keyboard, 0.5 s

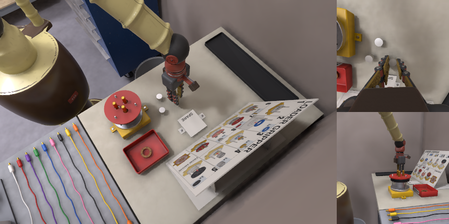R -6 737 402, 0 100 0, 67 0 75, 22. Base. Camera 784, -5 91 41, 100 5 0

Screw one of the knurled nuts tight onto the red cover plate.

> a31 r92 s16 e3 x22
